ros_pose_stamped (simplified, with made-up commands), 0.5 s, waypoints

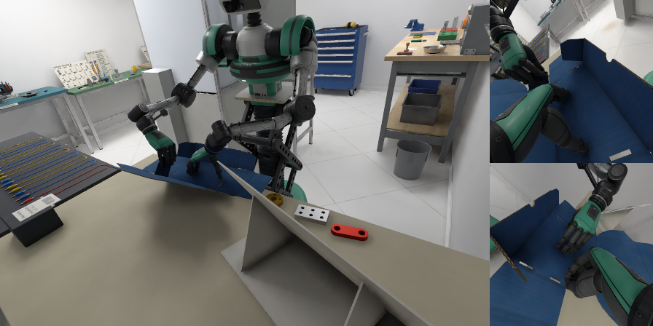R 563 -114 857, 7 -1 -100, 3 100 0, 0, tips 13 37 124, 20 50 123, 4 51 125, -12 53 121, -28 53 110. L 515 29 815, 1 -3 -100, -9 100 -3, 96, tips 15 11 123, 21 -106 124, 4 -107 126, -13 -107 122, -28 -104 102. Base. Camera 1091 648 1333, -69 -52 -51, -54 83 -11
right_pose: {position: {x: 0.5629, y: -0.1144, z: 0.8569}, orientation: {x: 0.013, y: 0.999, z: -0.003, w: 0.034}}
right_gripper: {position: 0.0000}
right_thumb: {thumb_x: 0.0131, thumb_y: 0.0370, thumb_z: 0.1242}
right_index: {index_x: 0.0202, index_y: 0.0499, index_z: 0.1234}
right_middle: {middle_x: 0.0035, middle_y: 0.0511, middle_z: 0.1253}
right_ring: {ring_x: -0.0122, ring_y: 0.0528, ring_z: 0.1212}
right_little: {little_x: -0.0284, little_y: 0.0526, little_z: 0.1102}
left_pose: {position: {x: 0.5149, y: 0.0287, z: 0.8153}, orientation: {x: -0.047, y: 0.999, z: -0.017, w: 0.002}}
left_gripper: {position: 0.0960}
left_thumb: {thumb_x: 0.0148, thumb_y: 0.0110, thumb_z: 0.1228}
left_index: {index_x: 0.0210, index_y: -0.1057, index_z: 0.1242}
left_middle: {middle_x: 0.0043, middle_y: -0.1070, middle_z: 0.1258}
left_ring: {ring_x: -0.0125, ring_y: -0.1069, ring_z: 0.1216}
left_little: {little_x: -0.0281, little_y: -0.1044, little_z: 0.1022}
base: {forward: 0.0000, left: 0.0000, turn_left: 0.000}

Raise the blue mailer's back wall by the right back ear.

right_pose: {position: {x: 0.5393, y: -0.1071, z: 0.8309}, orientation: {x: 0.071, y: 0.994, z: -0.007, w: 0.081}}
right_thumb: {thumb_x: 0.0172, thumb_y: 0.0568, thumb_z: 0.1170}
right_index: {index_x: 0.0200, index_y: 0.0453, index_z: 0.1213}
right_middle: {middle_x: 0.0041, middle_y: 0.0450, middle_z: 0.1224}
right_ring: {ring_x: -0.0119, ring_y: 0.0513, ring_z: 0.1205}
right_little: {little_x: -0.0278, little_y: 0.0494, little_z: 0.1088}
left_pose: {position: {x: 0.5146, y: 0.0290, z: 0.8071}, orientation: {x: -0.047, y: 0.999, z: -0.008, w: -0.001}}
left_gripper: {position: 0.0876}
left_thumb: {thumb_x: 0.0160, thumb_y: 0.0079, thumb_z: 0.1236}
left_index: {index_x: 0.0210, index_y: -0.1050, index_z: 0.1241}
left_middle: {middle_x: 0.0023, middle_y: -0.1051, middle_z: 0.1269}
base: {forward: -0.0001, left: 0.0000, turn_left: -0.001}
